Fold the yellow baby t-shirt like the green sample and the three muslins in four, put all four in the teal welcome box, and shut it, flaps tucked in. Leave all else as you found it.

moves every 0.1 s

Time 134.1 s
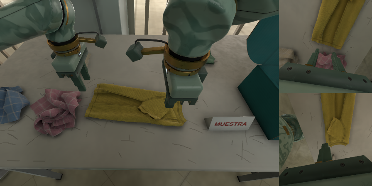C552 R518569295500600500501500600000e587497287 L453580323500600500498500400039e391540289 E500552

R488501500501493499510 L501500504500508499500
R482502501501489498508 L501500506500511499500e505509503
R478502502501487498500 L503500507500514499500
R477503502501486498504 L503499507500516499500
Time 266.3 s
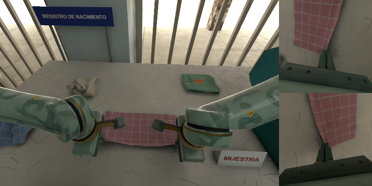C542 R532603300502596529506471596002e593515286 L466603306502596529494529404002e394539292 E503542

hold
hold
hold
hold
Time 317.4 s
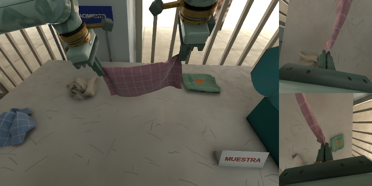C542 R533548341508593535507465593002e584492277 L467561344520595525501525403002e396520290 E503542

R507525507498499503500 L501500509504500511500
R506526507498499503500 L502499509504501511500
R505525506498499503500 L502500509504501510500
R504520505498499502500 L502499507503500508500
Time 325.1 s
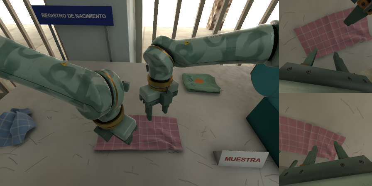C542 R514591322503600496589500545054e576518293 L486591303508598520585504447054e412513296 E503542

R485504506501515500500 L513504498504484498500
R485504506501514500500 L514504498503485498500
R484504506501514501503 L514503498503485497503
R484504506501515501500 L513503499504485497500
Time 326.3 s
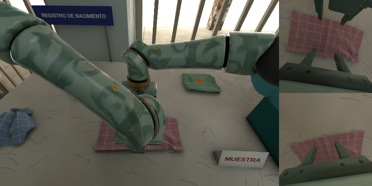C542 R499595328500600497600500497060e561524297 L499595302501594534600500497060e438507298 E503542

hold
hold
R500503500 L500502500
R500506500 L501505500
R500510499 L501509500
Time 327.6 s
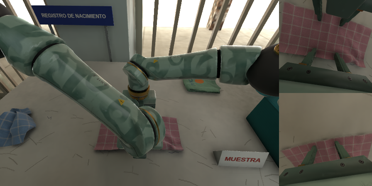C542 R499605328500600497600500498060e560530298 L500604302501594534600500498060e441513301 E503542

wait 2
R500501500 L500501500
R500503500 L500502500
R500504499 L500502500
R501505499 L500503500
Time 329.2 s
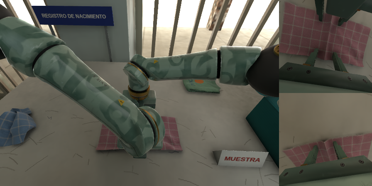C542 R499605328500600497600500498051e560530298 L500604303501594534600499498048e441513301 E503542

hold
L499503500
hold
R500504499500500500492 L499503501500500501491
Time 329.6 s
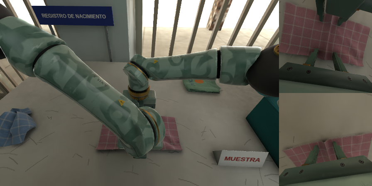C542 R499605328500600497600500498040e560530298 L500604303501594535600500498048e441513301 E503542

hold
hold
L499504500500500500503
R501504500499500500495 L499504500500500500495
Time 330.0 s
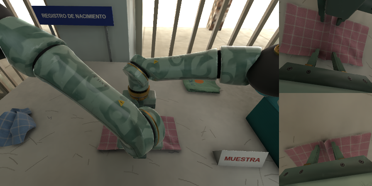C542 R499605328500600497600500498035e560530298 L500604303501594535600499497038e441513301 E503542

hold
L500503500499500501500
hold
R500504500500500500493 L499504500500500501493
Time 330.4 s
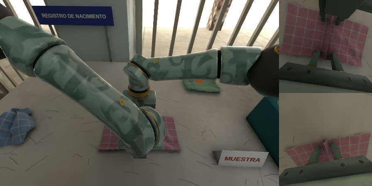C542 R499605329500600497600500498029e561530298 L500604303501594535600500497028e441513301 E503542

hold
R500505499499500500493 L499504500499500500494
L499504500499500500500
R500504499499500500493 L499504500500500501492
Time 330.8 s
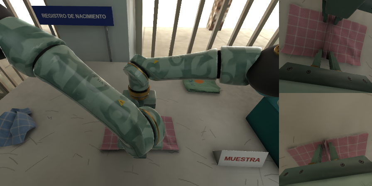C542 R499605329500600497600500498017e561530298 L500604303501594535600499497016e441513301 E503542

L499504500500500501500
R500504500500500500494 L499503500499500501494
hold
R500505499500500500495 L499504500500500500496
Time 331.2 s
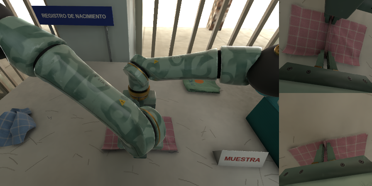C542 R499605328500600497600500497005e561530298 L500604303501594535600500497006e441513301 E503542

hold
R500504499
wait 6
R500505499
hold
hold
R500504499
hold
hold
hold
hold
hold
R500505499
hold
hold
R500504499
hold
hold
hold
hold
R500505499
hold
hold
hold
R500504499
hold
hold
hold
hold
R500505499
hold
hold
hold
R500504499
hold
hold
hold
hold
R500505499
hold
hold
hold
R500504499
hold
hold
hold
hold
R500505499
hold
hold
R500499500 L499499500
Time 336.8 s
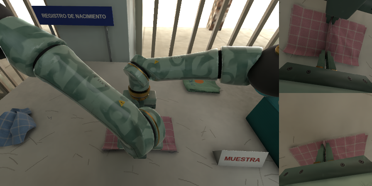C542 R499605328500600498600500497004e561530298 L500604303501594535600500497005e441513301 E503542

R500493499499499500500 L499494500
R499488499499499500495 L500489500499499500495
R500485499 L500486499
R500485500 L500485500
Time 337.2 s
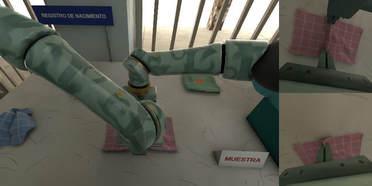C542 R499600328500600497600500498003e561527297 L500599303501594534600500498003e440510300 E503542

R500484500499499499500 L500485500
R500483500 L500485500500499501500
R500483499 L499484499
R501482499500502500500 L500483500500501500500
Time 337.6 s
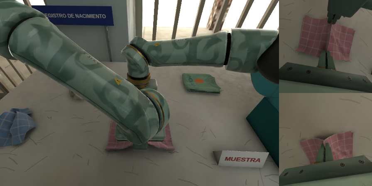C542 R499592328500600496600500499003e561523297 L499592303500594534600500499003e438505297 E503542

R502481500500504500500 L499482500500503500500
R503479500500507501500 L499479500500507501500
R505478499500509501500 L499478500500510501500
R507476499500510501500 L499476500500511501500
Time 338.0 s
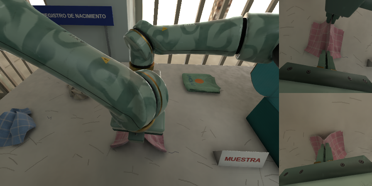C542 R501583328499600496599501488003e563518295 L499583303503594534599501487003e433501295 E503542

R508475499500511500500 L498475501500511501500
R509474499500511500500 L498475501500511501500
R509475499500511501500 L498476501500511501500
R510477499500511501500 L499477501500511502500
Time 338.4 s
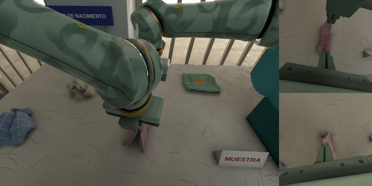C542 R505572328497600497596502471003e568512293 L498572304508594533595503470003e426498292 E503542

R511479499500511501500 L499479502500511502500
R510481498500512501500 L500481501501511501500
R509482498501513502500 L501482501502512501500
R510483497502513502500 L501483502502513502500
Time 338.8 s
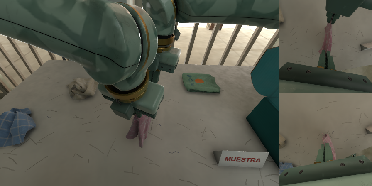C542 R509564327494600499589505454003e573508290 L498563304511594533588505454003e422496290 E503542

R511483496502513502500 L502484502502513502500
R512484495501513501500 L502485502501513502500
R512485495501513501500 L502485502501513502500e495504501
R511486495502513502500 L502486503502513502500e496505502
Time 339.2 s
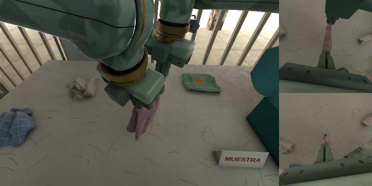C542 R514558326492600502579508439003e580505287 L499557305515594532579509439003e419497290 E503542

R511486495502513502500 L503487503502513502500e497503501
R512486494502513502500 L504487502502513502500e498504502
R512487494502514502500 L503487502502513502500e498504502
R512488494502514502500 L503488503502513502500
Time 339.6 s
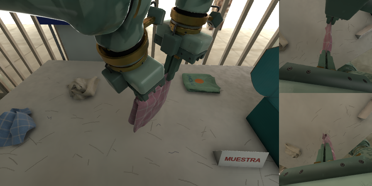C542 R519552323489599508564513425003e587502283 L500552306518593532565513425003e418499291 E503542

R511489493501513502500 L504489503502514502500
R511490493501513501500 L504490503502514502500
R510490494502513501500 L504490503502513502500
R510490493503513501500 L504491503503513501500
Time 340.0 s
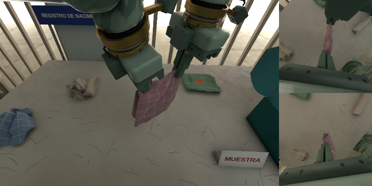C542 R524547320489598514545517413003e592500279 L502547308522593530545518413003e418501292 E503542

R510490493503513501500 L504492502503513501500
R509490493503513501500 L505491503503513500500
R509491493503513500500 L506491503503513500500
R509492492503513500500 L506492503503513501500
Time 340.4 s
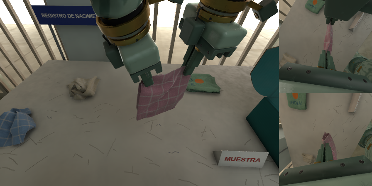C542 R528543317492598520527522406003e596498275 L504543310527592529527522406003e417503294 E503542

R510492492503513500500 L507493503503513501500
R510493492503513501500 L508493503504513500500
R509493491503513501500 L507493503504513500500
R508494491503513500500 L507494503503513501500
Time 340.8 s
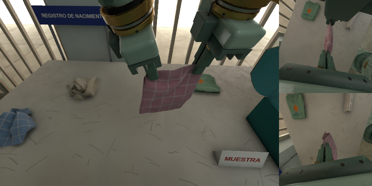C542 R532540314495596526508527404003e600497271 L507541312532590528507527404003e419506295 E503542

R508494491503512500500 L508494503503512501500
R507496493502510500500 L507496502503510500500
R505497495502507500500 L505498501502507500500
L502498501
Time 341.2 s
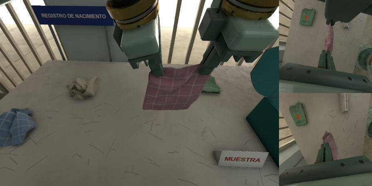C542 R535539311499595530496530405003e602495268 L510539313535590527495530405003e421509297 E503542

R500499498500501500500 L500499500500501500500
hold
hold
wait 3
B500499500
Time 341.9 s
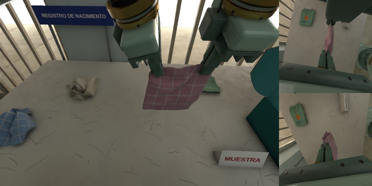C542 R535539311499595530495530405003e602495268 L510539313535590526494530405003e421509297 E503542

B500495500
B500488500
B500480500
B500473500
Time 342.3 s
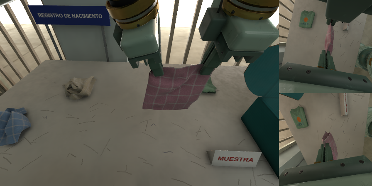C542 R535539311499595530495530405003e600495268 L510539313536590526494530405003e419509297 E503542

B500467500
B500461500
B499455499
B499450499
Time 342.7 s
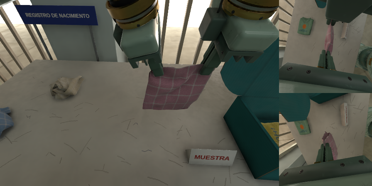C542 R535539311499595530495530405003e599495268 L510539313536590526494530405003e418509297 E503542

B500445500
B500442500
B499440499
B499438499
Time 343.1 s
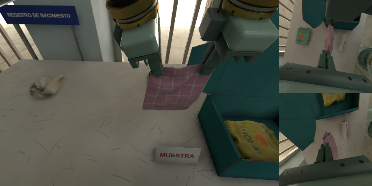C542 R535539311499595530495530405003e598495268 L510539313535590526494530405003e417509297 E503542

B500436500
R500500500 B500436500
B500438499
B499440499
